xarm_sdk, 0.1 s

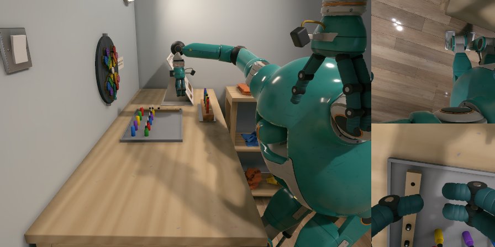R 284 -632 101, -1 6 -100, 2 100 6, 17, tips 0 -18 130, 12 16 131, -12 16 130. L 242 285 309, 0 0 -100, 0 -100 0, 126, tips 0 75 145, 12 -74 147, -12 -74 147. Base. Camera 580 645 441, -23 -91 -35, -97 25 0
right.set_servo_cartesian([283.5, -631.7, 100.8, 176.7, -0.8, 178.7])
right.set_gripper_position(116)
right.move_thumb(0.0, -17.9, 129.8)
right.move_index(11.5, 16.5, 130.7)
right.move_middle(-11.5, 16.3, 130.3)
left.set_servo_cartesian([242.3, 284.9, 309.2, 180.0, -0.1, -0.1])
left.set_gripper_position(850)
left.move_thumb(0.0, 75.1, 145.4)
left.move_index(11.5, -74.0, 146.6)
left.move_middle(-11.5, -74.0, 146.6)
base.move(0.0, 0.0, 0.0)

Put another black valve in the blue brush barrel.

right.set_servo_cartesian([317.5, -647.8, 89.8, 177.0, 0.2, 192.7])
right.set_gripper_position(115)
right.move_index(11.5, 16.6, 130.6)
right.move_middle(-11.5, 16.5, 130.3)
left.set_servo_cartesian([242.2, 284.7, 309.4, 180.0, 0.0, -0.1])
base.move(-0.1, -0.1, 0.0)
